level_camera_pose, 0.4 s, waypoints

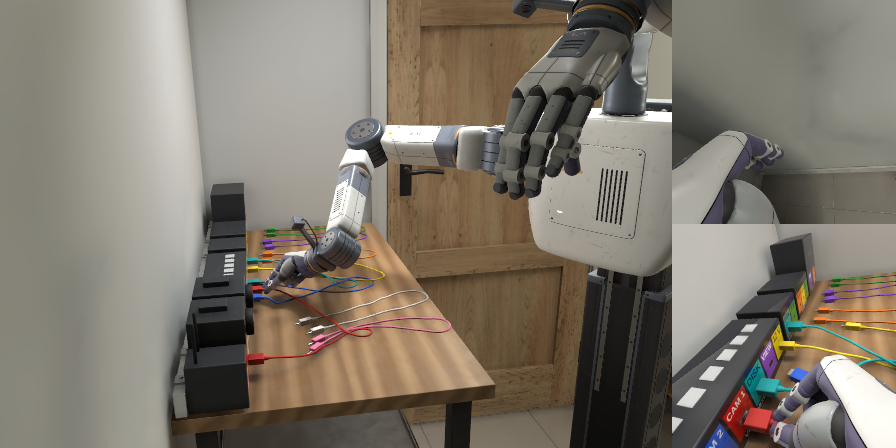R -171 514 1210, -74 67 -11, -15 0 99, 0, tips 13 41 125, 17 55 127, 7 45 63, -10 42 57, -22 42 51. L 201 117 547, 0 100 0, 77 0 64, 96, tips 15 12 123, 21 -106 124, 4 -106 125, -13 -107 122, -28 -104 102. Base. Camera 551, -1 29 96, 100 2 0
R457629553426567489485500599000t500500500i500500500m500500500r500500500l500500500 L550529387500600500577500564096t500500500i500500500m500500500r500500500l500500500 B500500500

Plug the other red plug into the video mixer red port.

R455628552426566488485500599001t504523490i504476489r499501499 L550530387500600500577500564096
